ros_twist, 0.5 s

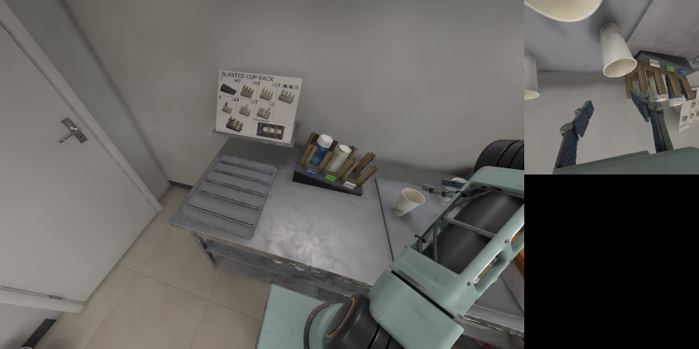R 589 -351 1063, 72 44 -54, -53 85 0, 83. Base. Head 17 47. Camera -4 158 1570, 65 20 -73, 29 -96 0

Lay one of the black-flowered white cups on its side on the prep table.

twist: {linear: {x: 0.006, y: 0.002, z: -0.048}, angular: {x: 0.01, y: 0.01, z: -0.01}}
gripper: {position: 0.035}
cmd_vel: {linear: {x: 0.000, y: 0.000}, angular: {z: 0.000}}
head: {pan: 0.00, tilt: 0.00}
